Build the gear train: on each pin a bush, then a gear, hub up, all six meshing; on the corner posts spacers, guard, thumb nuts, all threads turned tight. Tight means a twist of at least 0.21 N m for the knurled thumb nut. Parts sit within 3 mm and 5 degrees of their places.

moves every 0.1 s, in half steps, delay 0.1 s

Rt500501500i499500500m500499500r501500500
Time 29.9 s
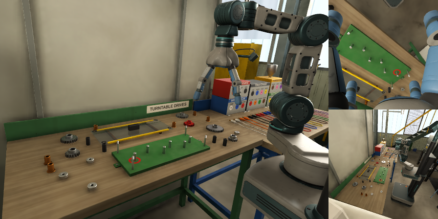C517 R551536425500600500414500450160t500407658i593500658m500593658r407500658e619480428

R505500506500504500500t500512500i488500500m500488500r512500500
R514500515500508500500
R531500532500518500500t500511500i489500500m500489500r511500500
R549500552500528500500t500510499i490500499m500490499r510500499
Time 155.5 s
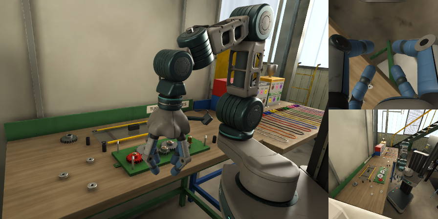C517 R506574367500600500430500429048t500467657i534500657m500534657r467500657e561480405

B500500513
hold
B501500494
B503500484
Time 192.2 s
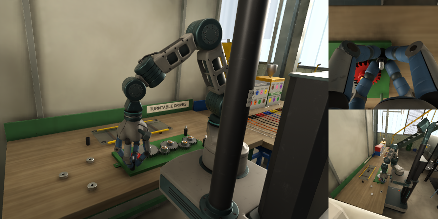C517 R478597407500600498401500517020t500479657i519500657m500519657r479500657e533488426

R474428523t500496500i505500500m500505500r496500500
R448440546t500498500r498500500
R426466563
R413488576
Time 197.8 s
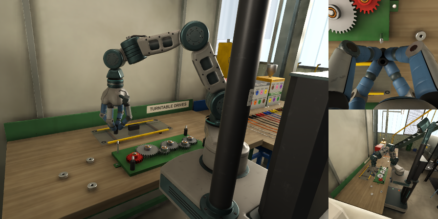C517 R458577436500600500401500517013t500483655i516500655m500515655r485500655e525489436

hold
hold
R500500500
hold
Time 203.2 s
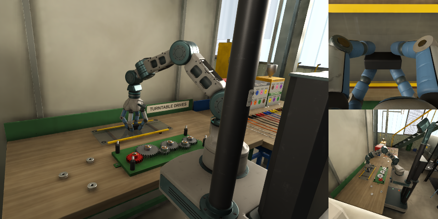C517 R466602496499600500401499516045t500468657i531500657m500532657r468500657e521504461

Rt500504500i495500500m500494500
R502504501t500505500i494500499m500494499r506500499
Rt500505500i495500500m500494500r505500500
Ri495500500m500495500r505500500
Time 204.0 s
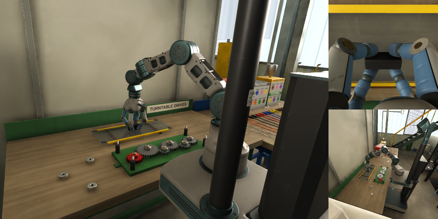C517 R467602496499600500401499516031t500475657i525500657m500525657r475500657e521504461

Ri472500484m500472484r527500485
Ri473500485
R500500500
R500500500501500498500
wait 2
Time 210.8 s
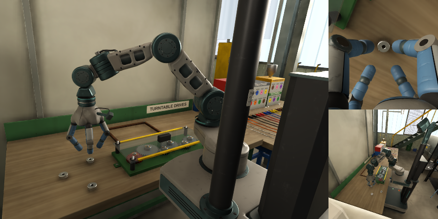C517 R435593420501600499409501459048t500466657i534500658m500534657r466500658e501501429

hold
R500500503500500500500
hold
hold
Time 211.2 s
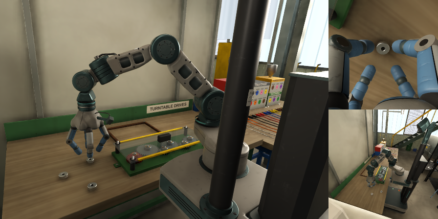C517 R435596420500600500409500458048t500466657i534500658m500534657r466500658e501501429

hold
R501512498t500505500i495500500m500496501r505500500
R501524498
R501536498t500505500i495500500r505500500
R500542500t500501500i499500500m500498500r501500500
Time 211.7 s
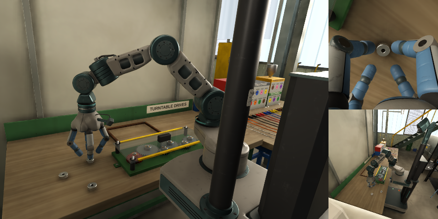C517 R435598420500600500409500458043t500470657i531500658m500532658r469500658e500502429

R500540500t500504499i493500498m500493498r507500498
R502528501t500502500i498500500m500496500r502500500
R503514500t500505498i492500497m500491497r508500497
Rt500499500i501500500m500501500r499500500
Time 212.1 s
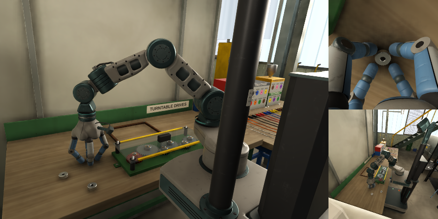C517 R435606420500600500409500458034t500474657i526500657m500526657r474500657e498505428

R500502500t500499501i501500501m500501501r499500501
Rt500502502i499500502m500498502r501500502
Rt500502501m500498501
Rt500504500i496500500m500496500r504500500
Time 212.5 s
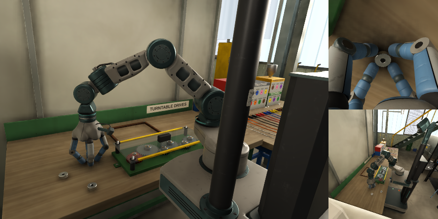C517 R436606420500600500409500458031t500475657i525500657m500525657r475500657e498505428

Rt500506500i495500500m500494500r505500500
Ri495500500r505500500
Rt500499500i495500500m500500499r501500500
Rt500506497i492500496m500491495r508500496e500512500
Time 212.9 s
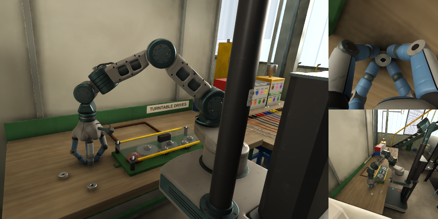C517 R436606420500600500409500458025t500478658i521500658m500522658r478500658e498505428

Rt500511494i484500491m500482491r517500491
Rt500516492i478500487m500476487r524500487
Rm500477488
Rr522500488
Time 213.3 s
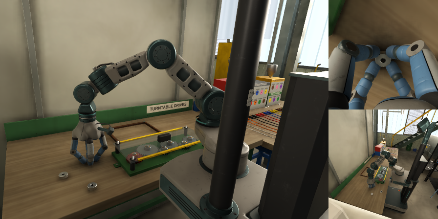C517 R435606420500600500409500458022t500479657i519500657m500521657r479500657e498505428

hold
hold
R501490498
R501472498
R500440500500494500500
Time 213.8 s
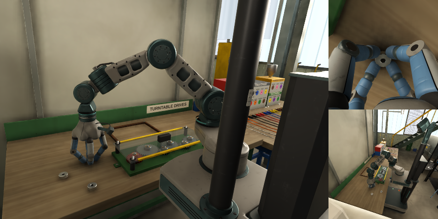C517 R435605420500600500409500458022t500480657i519500657m500521657r479500657e498505428

R502416501500488500500
R513404509500484500500
R528406520500482500500e550464513
R556430539501478498500e566470517
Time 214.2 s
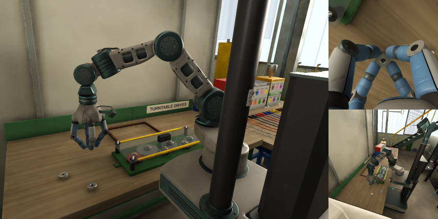C517 R437588421499600500413499450022t500480657i519500657m500521657r479500657e503499429

R578458552501474498500
R590482560498474499500
R591494562498478499500
R591500562501480498500
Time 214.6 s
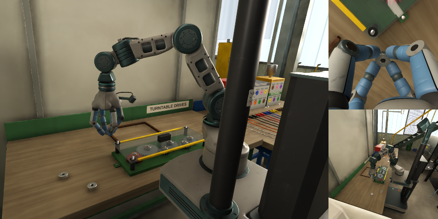C517 R453580432499600500423499436022t500480657i519500657m500521657r479500657e519492434

R591500562501480498500
R591498562501482498500
R593500563500482500500
R593500563500482500500
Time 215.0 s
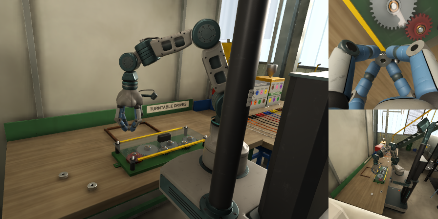C517 R472580445500600500433500426022t500480657i519500657m500521657r479500657e536487437

R593500563500480497500
R590498563500480497500
R588500562501482498500
R591500562501482498500
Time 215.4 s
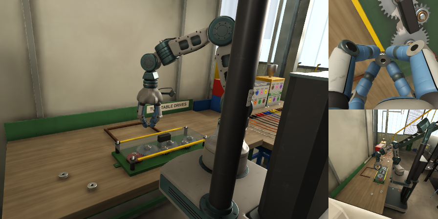C517 R491580458500600500444499417022t500480657i519500657m500521657r479500657e551484438

R591500562501480498500
R591500562500480500500
R593500563500482500500
R593500563501482498500t500514493m499478488
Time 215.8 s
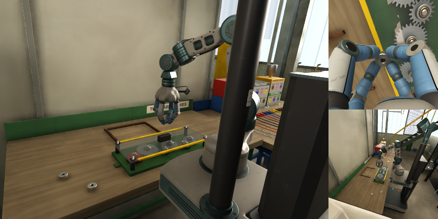C517 R510580471499600500456499410022t500480657i519500657m500521657r479500657e563482437

R591498562501480498500m499478488
R586500558501480498500m499478488r523500487
R578500552501484498500m499478488
R557500540500488500500m499478488
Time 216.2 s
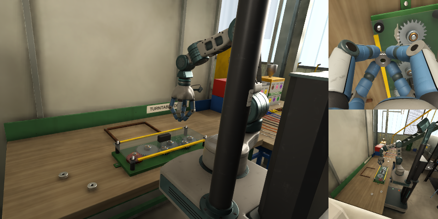C517 R528580484500600500469500405022t500480657i519500657m500521657r479500657e571482436

R536498525500492500500m498478488
R516500512m498478488
R505500503m498478488
Rm498478488
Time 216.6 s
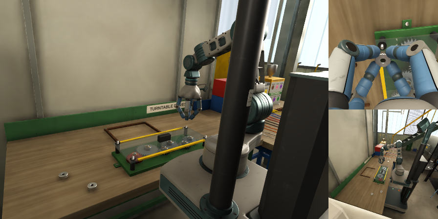C517 R535580489500600500473499404022t500480657i519500657m500521657r479500657e573482437

Rm498478488
Rm498478488
R499502502501494498500m498478488
R499506502501484498500m498478488
R499514502500464500500m498478488
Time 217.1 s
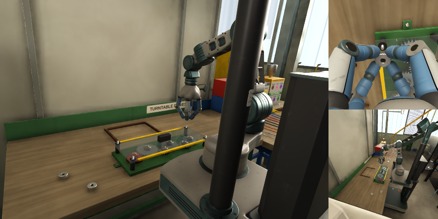C517 R535580489500600500476500403022t500480657i519500657m500521657r479500657e573482437

R500524500500440500500m498478488e499512509
R500528500500428500500m498478488
R498528499500428500500m498478488
R496524502500444500500m498478488
